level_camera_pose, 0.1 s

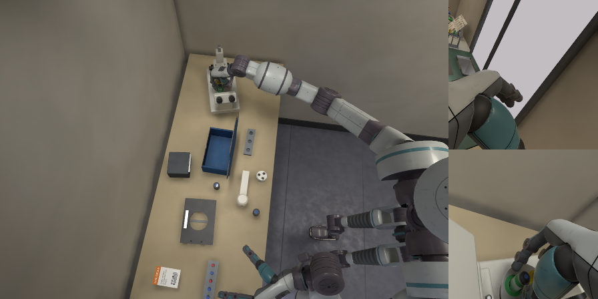R -50 1406 969, 0 100 0, -84 0 55, 7, tips 7 38 153, 39 74 155, 9 56 87. L 19 940 -4, -77 47 44, 49 -1 87, 119, tips 21 14 152, 30 -130 154, 6 -130 154. Base. Camera 1518, -2 92 38, 100 2 0
R488851492500600500416500555007t500500500i500500500m500500500 L505735249423547544549499587119t500500500i500500500m500500500 B500500500

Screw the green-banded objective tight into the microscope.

R488851492500600500416500555000t502510499i498490498m500500499
